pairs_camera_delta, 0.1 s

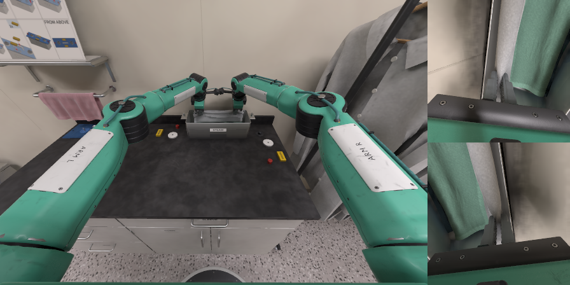R 126 -181 838, 0 44 90, 1 -90 44, 9. L -73 -177 836, 0 45 89, -1 89 -45, 8. Base. Head 0 41. Camera 538, 0 -75 -66

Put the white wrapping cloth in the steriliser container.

R: position x=+0 y=+9 z=+6 rotation rx=-1.1 ry=+0.0 rz=+0.0 grip=-3 | L: position x=+0 y=+8 z=+6 rotation rx=-1.1 ry=-0.3 rz=+0.4 grip=-3 | base forward=+0 left=+0 turn_left=+0.0
